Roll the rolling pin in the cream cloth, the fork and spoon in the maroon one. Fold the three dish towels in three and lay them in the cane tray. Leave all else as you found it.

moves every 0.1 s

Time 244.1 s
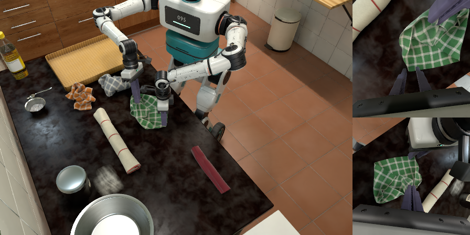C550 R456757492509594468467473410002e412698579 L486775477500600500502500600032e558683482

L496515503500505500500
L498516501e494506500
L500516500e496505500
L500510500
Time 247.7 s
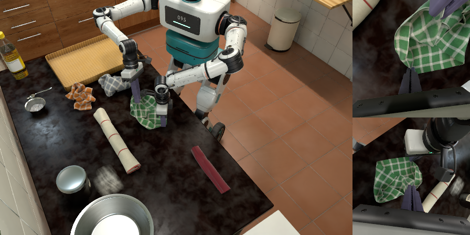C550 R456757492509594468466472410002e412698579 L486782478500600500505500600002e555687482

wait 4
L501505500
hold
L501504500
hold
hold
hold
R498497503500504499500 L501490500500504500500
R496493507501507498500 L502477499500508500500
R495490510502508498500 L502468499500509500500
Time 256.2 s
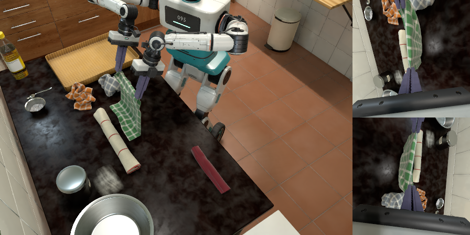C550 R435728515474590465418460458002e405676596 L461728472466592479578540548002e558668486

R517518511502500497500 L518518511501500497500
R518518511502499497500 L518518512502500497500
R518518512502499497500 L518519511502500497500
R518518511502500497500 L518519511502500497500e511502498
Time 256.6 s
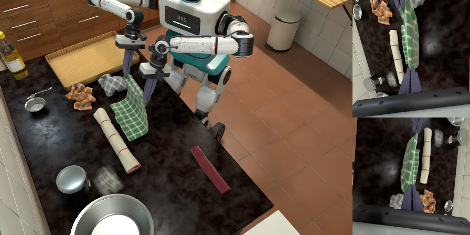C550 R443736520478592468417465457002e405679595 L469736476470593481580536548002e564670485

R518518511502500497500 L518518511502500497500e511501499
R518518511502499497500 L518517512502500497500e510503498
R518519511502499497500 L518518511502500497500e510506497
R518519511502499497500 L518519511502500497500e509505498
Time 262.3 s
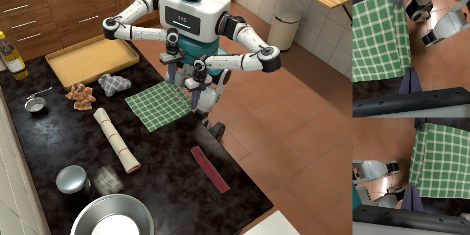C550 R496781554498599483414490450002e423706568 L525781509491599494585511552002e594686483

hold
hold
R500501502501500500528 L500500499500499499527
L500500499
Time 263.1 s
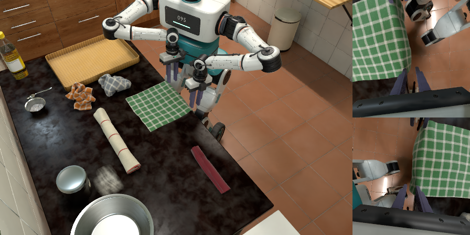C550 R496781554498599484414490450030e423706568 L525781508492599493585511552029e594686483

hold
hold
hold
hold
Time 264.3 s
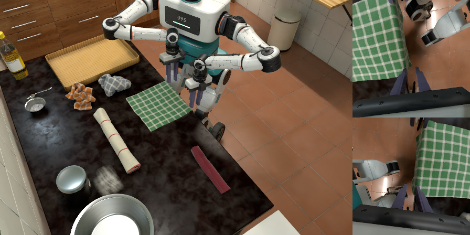C550 R496781554498599484414490450030e423706568 L525781508492599493585511552029e594686483

hold
hold
hold
hold
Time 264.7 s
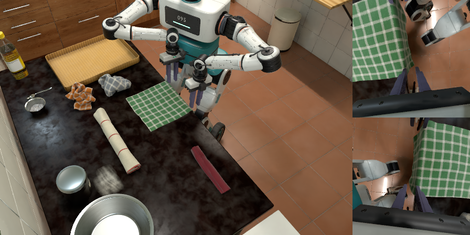C550 R496781554498599484414490450030e423706568 L525781508492599493585511552029e594686483

hold
hold
hold
hold
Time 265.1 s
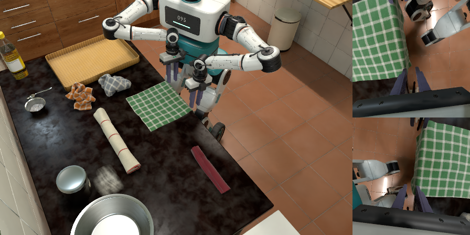C550 R496781554498599484414490450030e423706568 L525781508492599493585511552029e594686483

hold
hold
hold
hold
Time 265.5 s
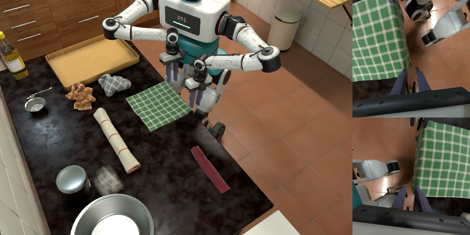C550 R496781554498599484414490450030e423706568 L525781508492599493585511552029e594686483

hold
R499498499500500500497 L498498499501500500500
R492486494502500500497 L490486495502500499500
R484476489504500500500 L481475489502500498500
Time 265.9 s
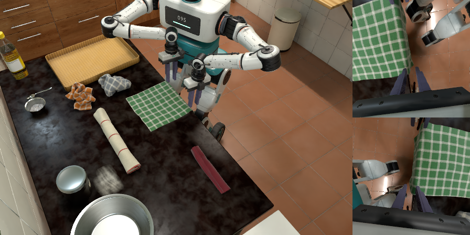C550 R494777553498599486414491449030e421705569 L522777507492600495585509552029e593685483

R478479486504500500500 L475479485502501497500
R474488484504500500500 L473488483502501497500
R471494482504500500500 L471494480502500498500
R468496481503499500500 L469496477
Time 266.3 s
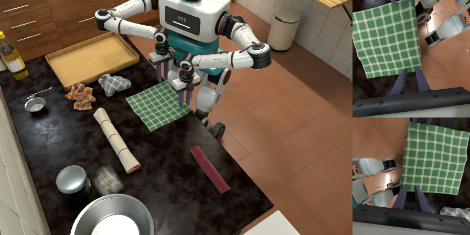C550 R482772546499600492414495449027e414700576 L510772499496600498585504552029e582681482

R466497480503499500500e485494519 L468497476501500499500e472499497
R464498479503500500500e487494517 L468498475501500498500e469498498
R464499479503500500500 L467498474e469501499
R464499479503500500500 L467499474500500499500e469505500
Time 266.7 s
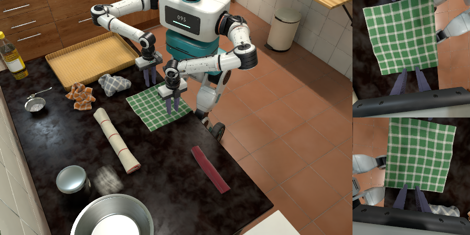C550 R466771537500600498415498448027e408698584 L495771488499600500586501552029e569681481

R465499480502500500500 L469500476500500499500e470506501
R465501480502500500500 L469501478e469505503
R466505480 L470505478500500500500
R467509480 L471510479
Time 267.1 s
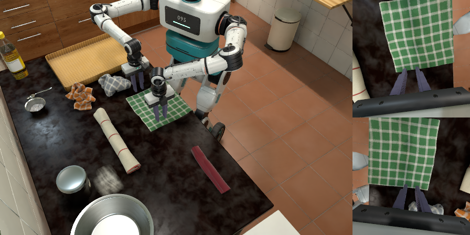C550 R451772528500600500415500448027e406699587 L481772478501600501586499551029e555684482

R467513481 L471513480
R470515483 L472514483
R481510489 L483509489
L495503496
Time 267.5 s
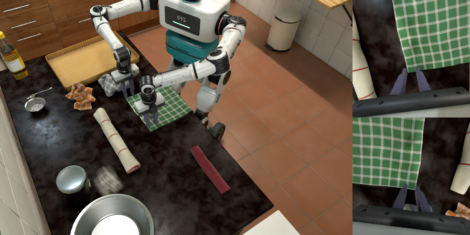C550 R440777522500600500415500448027e406701588 L472777473501600501586499551029e543691485

hold
hold
hold
hold
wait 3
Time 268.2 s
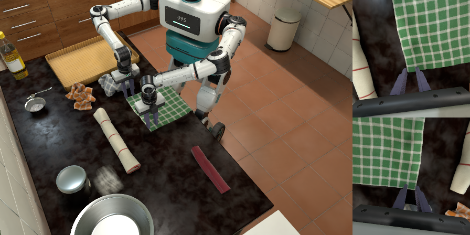C550 R440777522500600500415500448027e405701588 L472777473500600500586500552029e544691485

R499506500 L500506499
R499511500 L500511499
R499514500 L500514499500499500500
R499512501 L500512499499499500500e499501501
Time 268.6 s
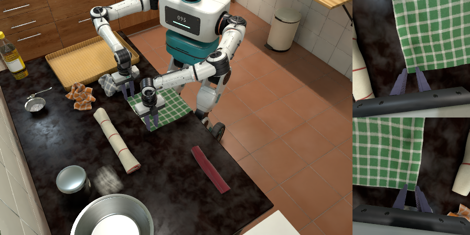C550 R440781522500600500415500448027e406703588 L472781472500600500585500552029e543693485

R499507501 L501508500
R500502500500501500500
L500501501500500500497
R500500500
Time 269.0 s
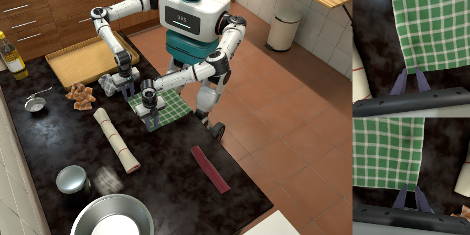C550 R440783522500600500414500449027e406704588 L472783472500600500585500553029e543693485

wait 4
R500501500
R500502500 L500502500
R500502500 L500503500
R500503500
hold
L500504500
hold
R500504500
hold
hold
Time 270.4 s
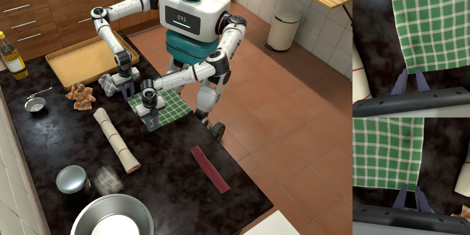C550 R440783522500600500414500449027e406704588 L472783472500600500585500552026e543693485

R500503500500500500492 L500504500500500500492
R501503501 L501504501
R502503501 L502504501
R502503502500500500492 L503504502
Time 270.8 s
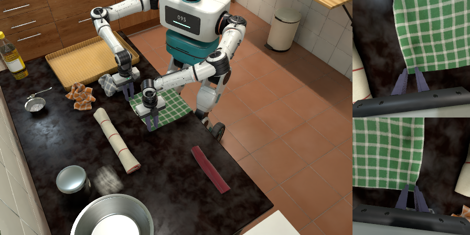C550 R440783523500600500414500449013e406704588 L473783473500600499585500552019e543693485

R503503502 L504504502
R503504502500500500495 L504504501501500500492
R503504502 L504504502
R503504502 L504504501500500499496
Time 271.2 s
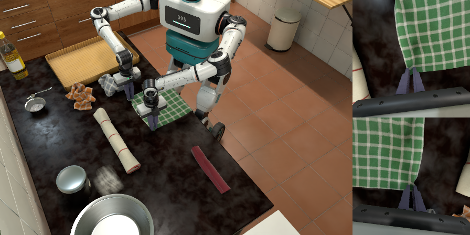C550 R441783523499600499414499449010e405704589 L474783473499600500585500552006e545692484

R503504503501500499500 L504504501
R502504502501500499496 L503504500500500500497
L502504500
hold
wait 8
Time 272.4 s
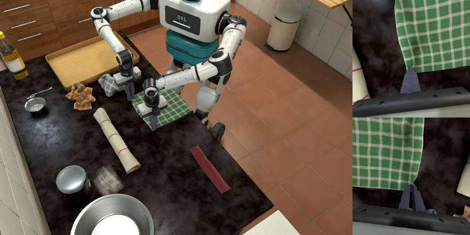C550 R442783523500600499414500449009e405704589 L474783474499600500585501552000e546692484

R501497501501499500500 L501498500500500498500
R501492501 L500492500
R500493501 L499492500
R500498501501500500497
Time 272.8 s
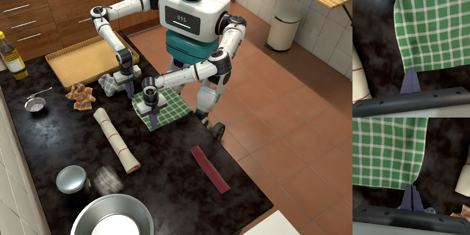C550 R442780524500600500415500448003e405703589 L474780474501600500585500552000e545691484

R500500500
hold
hold
hold
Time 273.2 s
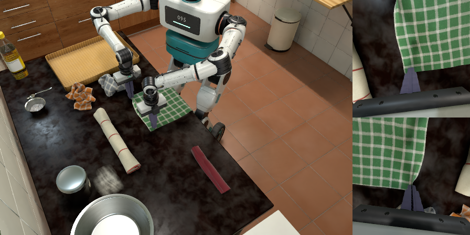C550 R442780524500600501415500448002e406703588 L474780474501600500585499552000e545691484

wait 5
L500500500501500500538
hold
L500500500500500500500
hold
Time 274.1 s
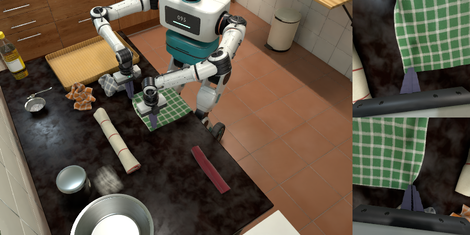C550 R442780524500600501415500448002e406703588 L474780474501600501585499552000e545691484

hold
hold
hold
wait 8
L499503500500500500496
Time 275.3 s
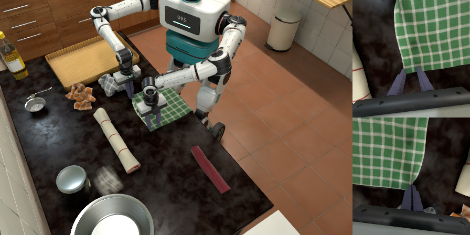C550 R442780524500600501415500448002e406703588 L474780474501600500585499552038e545691484

L498505499
L498506499
L498505500500500501500
L499503500
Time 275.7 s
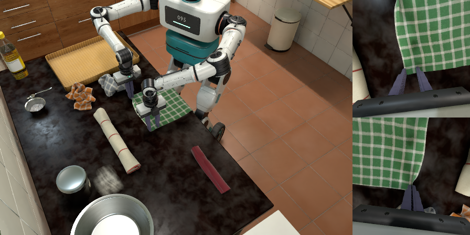C550 R442780524500600501415500448002e406703588 L473782473500600500585500552034e544693484

hold
L500501500
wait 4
L500502500
L500503500
hold
hold
hold
L500504500
hold
L500503500
hold
hold
L500503500500500500492
L501503500
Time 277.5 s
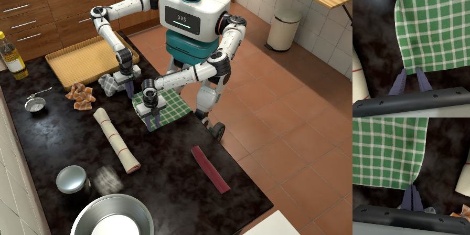C550 R442780524500600501415500448002e406703588 L473783473500600500585500552034e544693484

L501503501
L502503501500500500492
hold
L502503501500500500492
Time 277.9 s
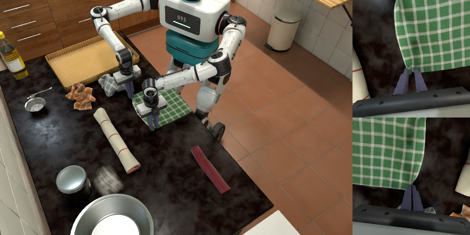C550 R442780524500600501415500448002e406703588 L474783474500600500585500552019e545693484

hold
L502504501500500500496
hold
L502504500500500499497
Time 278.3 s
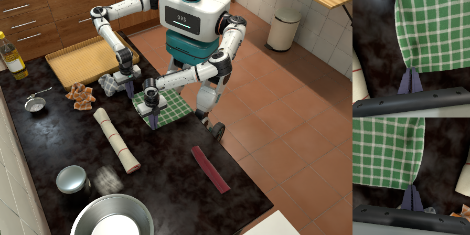C550 R442780524500600501415500448002e406703588 L474783474499600500585501552006e546693484

hold
L501504500
hold
hold
